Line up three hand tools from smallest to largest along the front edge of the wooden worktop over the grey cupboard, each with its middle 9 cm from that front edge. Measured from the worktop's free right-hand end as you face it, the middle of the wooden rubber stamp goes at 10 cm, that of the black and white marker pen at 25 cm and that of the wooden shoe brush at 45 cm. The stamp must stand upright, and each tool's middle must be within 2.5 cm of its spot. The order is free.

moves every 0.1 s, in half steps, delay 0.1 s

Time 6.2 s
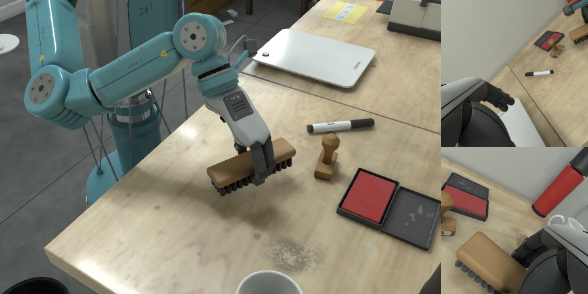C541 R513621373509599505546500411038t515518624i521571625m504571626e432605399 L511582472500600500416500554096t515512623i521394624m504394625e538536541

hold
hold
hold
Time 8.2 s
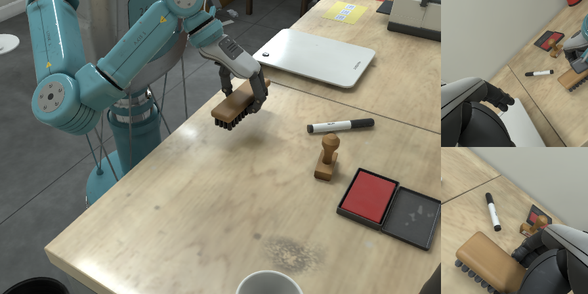C541 R512622421506599508583500444038t515518624i521571625m504571626e433613403 L511582472500600500416500554096t515512623i521394624m504394625e538536541

R498542520500498500500
R501532506
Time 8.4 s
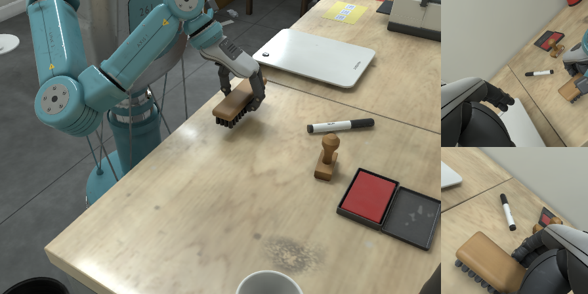C541 R511627425506599509583500445038t515518624i521571625m504571626e432615404 L511582472500600500416500554096t515512623i521394624m504394625e538536541

R500516500
R500506500502500500500
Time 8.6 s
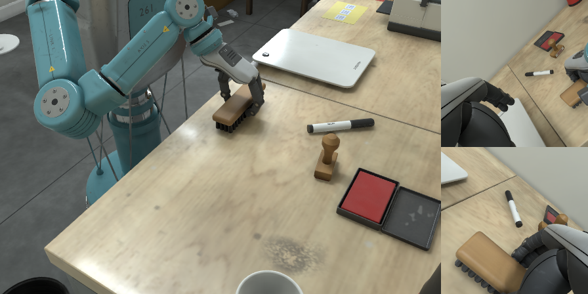C541 R511630425505600508584500445038t515518624i521571625m504571626e431616404 L511582472500600500416500554096t515512623i521394624m504394625e538536541

hold
hold
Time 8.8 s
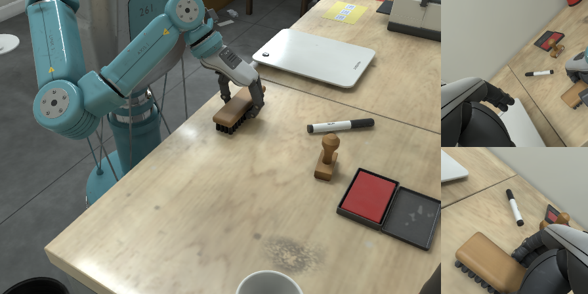C541 R511630426506599509584500445038t515518624i521571625m504571625e430616404 L511582472500600500416500554096t515512623i521394624m504394625e538536541

R500500498t500510499i499493499m500496499 L500500518
R500502498t500504500i500498500m500499500 L499500540
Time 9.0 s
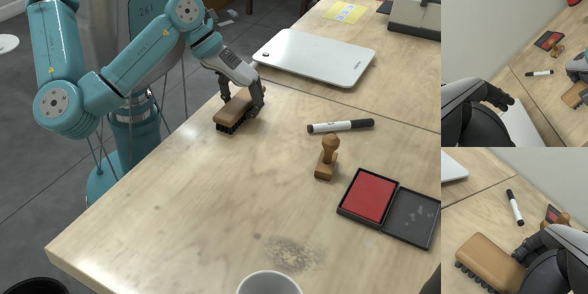C541 R511630426506599509584500445038t515518624i521571625m504571625e430616404 L511582472500600500416500554096t515512623i521394624m504394625e538536542

Rt500499500i500501500m500501500 L499500559
Rt500499500i500501500m500502500 L500500566
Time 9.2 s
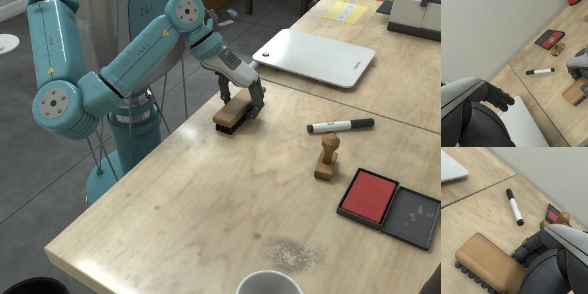C541 R511631425506599509584500445039t515517625i521571626m504571626e430616404 L511582477500600500416500554096t515512623i521394624m504394625e540536546

R500498500t500498500i500502500m500502500 L500500563
R500492500t500498500i500502500m500503500 L500500550
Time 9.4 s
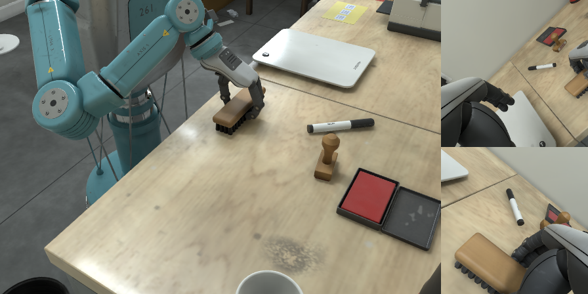C541 R511631425506599509584500445041t515516625i521573626m504572626e430616404 L511582484500600500416500554096t515512623i521394624m504394625e542536551

R500474500t500495500i500507500m500507500 L499500528
R502454498498502500500t500491500i500513500m500512500 L499500510
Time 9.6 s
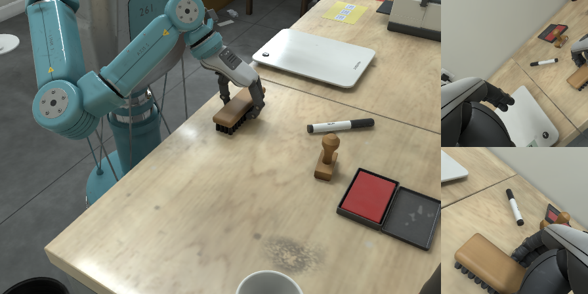C541 R511629425506599509584500445044t515515625i521574626m504574626e431615404 L511582489500600499416500554096t515512623i521394624m504394625e543536554

R511436495498510500500t500494500i500510500e543464493
R527430491500522502500t500497500e559444489
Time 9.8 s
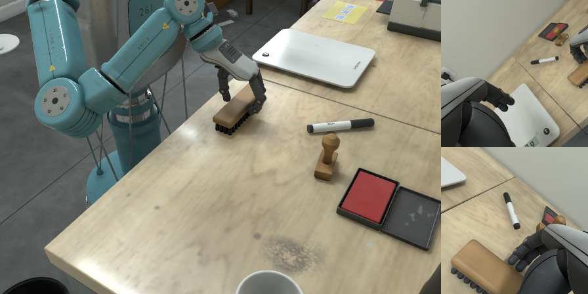C541 R512624425506599508583500444058t515509625i521583626m504582626e435612403 L511582490500600500416500554096t515512623i521394624m504394625e543536554

R549452486500532502500m500501500e566436492
R566480482498536502500t500501500e565442502
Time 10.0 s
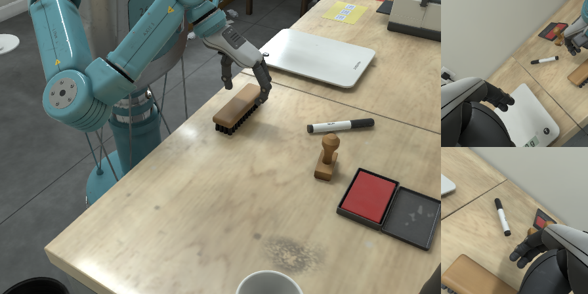C541 R515616424506600508577501436062t515508625i521585626m504585626e443605402 L511582490500600500416500554096t515512623i521394624m504394625e542536554

R572500481498538502500e564450510
R574508483498538500500e563456518
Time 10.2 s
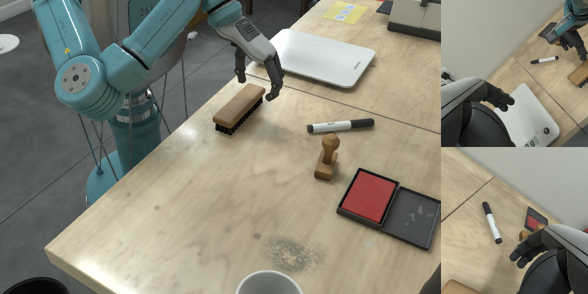C541 R523615422506600507568501426061t515508625i521585626m504585626e449599403 L511582490500600500416500554096t515512623i521394624m504394625e542536554

R576512481498538500500e564470528
R576514481498538500500e570480542
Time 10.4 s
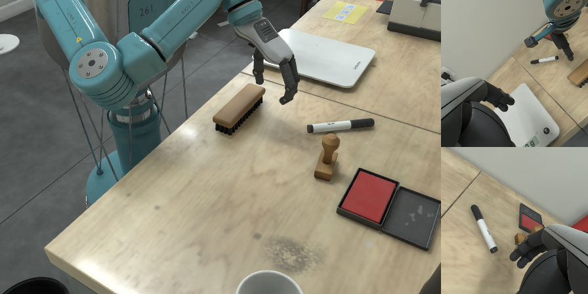C541 R531616420506600505556501417061t515509625i521585626m504585626e457596406 L511582490500600500416500554096t515512623i521394624m504394625e542536554

R576516483498538500500e571484550
R576514483498538500500
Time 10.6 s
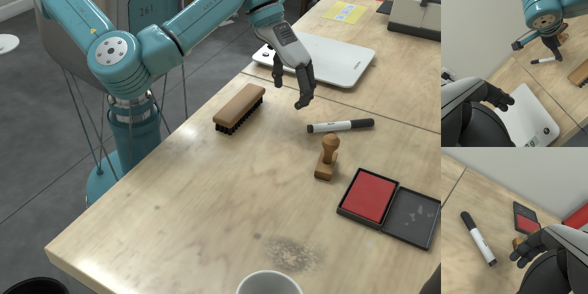C541 R539618418506600504544501410061t515509625i521585626m504585626e464594411 L511582490500600500416500554096t515512623i521394624m504394625e542536554

R576514481498538500500
R574514483498538500500
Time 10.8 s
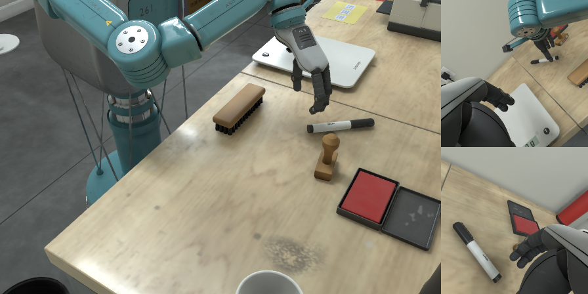C541 R547619416505600503531501405061t515509625i521585626m504585626e472591418 L511582490500600500416500554096t515512623i521394624m504394625e542536554

R569514485498528500500
R559512487498518500500
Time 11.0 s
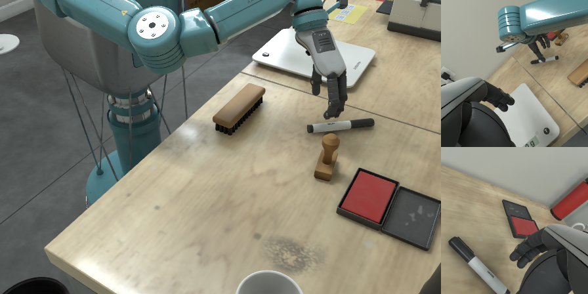C541 R555620414505600502517501402061t515509625i521585626m504585626e479587427 L511582490500600500416500554096t515512623i521394624m504394625e542536554

R535510492
hold
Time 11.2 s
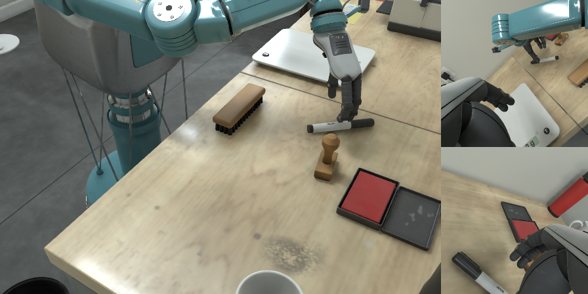C541 R560621412505600501512500401061t515509625i521585626m504585626e483584433 L511582490500600500416500554096t515512623i521394624m504394625e542536554

R502504498
hold
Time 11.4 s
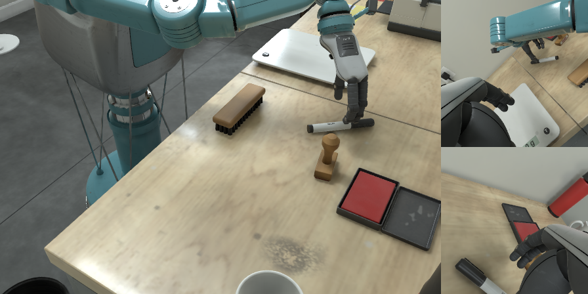C541 R561621412505600501512500401061t515509625i521585626m504585626e483585433 L511582490500600500416500554096t515512623i521394624m504394625e542536554

R500504500t500502500i500498500m500497500
R500516500500502500500t500504500i500496500m500495500
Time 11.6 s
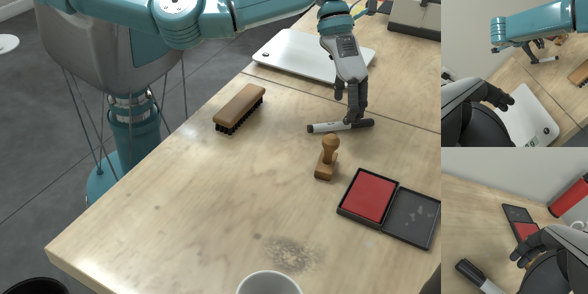C541 R561622412505600501512500401061t515509625i521585626m504585626e483585433 L511582490500600500416500554096t515512623i521394624m504394625e542536554

R500532500m500495500
R502544502t500503500i500496500m500494500
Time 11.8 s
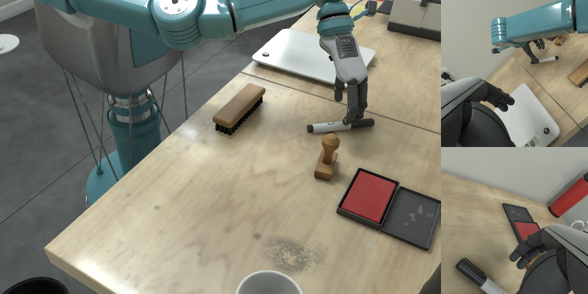C541 R561624412505600501511500401055t515511625i521583626m504581626e483586434 L511582490500600500416500554096t515512623i521394624m504394625e542536554

R502544500t500503500i500495500m500494500
R500538500t500503500i500495500m500494500
